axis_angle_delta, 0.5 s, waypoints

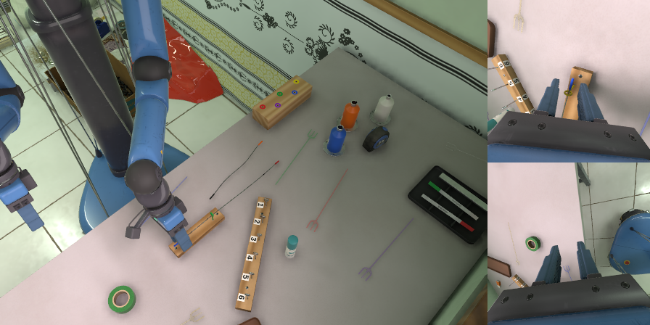R 441 -235 172, 32 -2 -95, -91 -27 -31, 30. L 592 45 52, 35 10 -93, -90 -25 -37, 34. Base. Camera 1007 18 995, -49 24 -84, 47 89 -1

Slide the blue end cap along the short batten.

right position: -0.1 0.0 0.0; rotation: 0.88 0.43 -0.19 0.4
left position: 0.5 -1.6 0.1
base: 0.0 0.0 0.0
